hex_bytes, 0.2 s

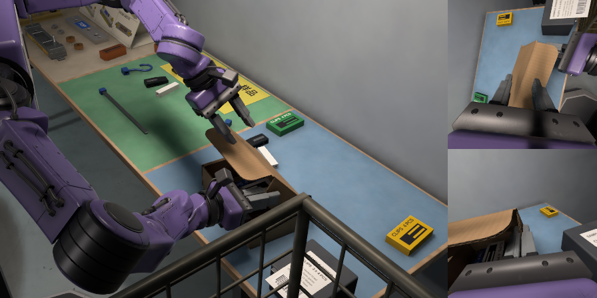R 99 710 784, 88 17 44, 44 2 -90, 6. L 33 607 870, 53 84 -7, -72 40 -57, 42. Base. Camera 1632, 0 60 80, 100 -1 0

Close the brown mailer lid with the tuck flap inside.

800800800800800800F0D7D58498A17DD7F58128D2800800800
